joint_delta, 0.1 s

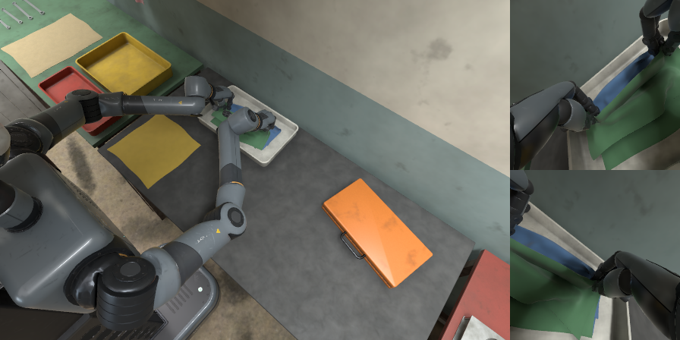R joints 53 10 -51 57 12 -60 57, 728 9 47, 8 -1 -100, 100 2 8, 0, tips 14 54 121, 25 63 126, 6 70 122, -14 43 56. L joints 47 44 -57 81 34 -55 53, 706 193 43, 1 0 -100, -100 -1 -1, 0, tips 9 -53 120, 24 -52 125, 6 -71 122, -14 -43 56. Torso joints 659. Base. Camera 194 -430 977, 36 32 -88, 67 -74 0

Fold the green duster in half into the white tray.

R503496498486500510501500t507522488i498480493m500495498r500500500 L503493498486500507497500t511476487i498522490m500501500r500500500 B500500500
